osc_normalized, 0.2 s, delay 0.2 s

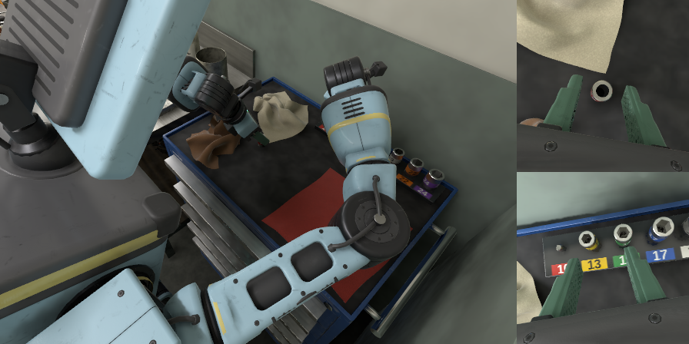R 711 -124 255, 56 3 -83, 5 -100 0, 45. L 539 48 184, 54 -17 -82, -31 -95 0, 42. Base. Camera 117 -381 761, 44 45 -78, 73 -69 1

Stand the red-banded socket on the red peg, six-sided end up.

[0.000, 0.000, 0.000, 0.000, 0.000, 0.000, 0.19, 0.009, 0.000, -0.020, 0.000, 0.000, 0.000, 0.23, 0.000, 0.000, 0.000]
